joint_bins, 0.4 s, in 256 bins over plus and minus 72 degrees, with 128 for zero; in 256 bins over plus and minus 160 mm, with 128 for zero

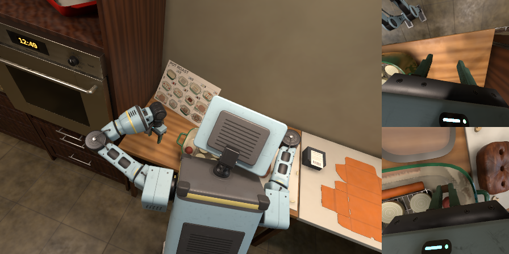R joints 134 21 -107 116 84 -96 -77, 454 -127 949, 27 -37 -89, -23 -92 31, 15. L joints 125 69 -78 125 105 -108 24, 380 329 1031, -6 4 -100, 56 83 0, 60. Torso joints 401. Base. Camera -362 202 2081, 63 -5 -77, 11 -98 15

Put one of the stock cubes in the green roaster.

119 127 121 127 117 133 131 31 128 128 128 128 128 128 128 139 128 128 128 128
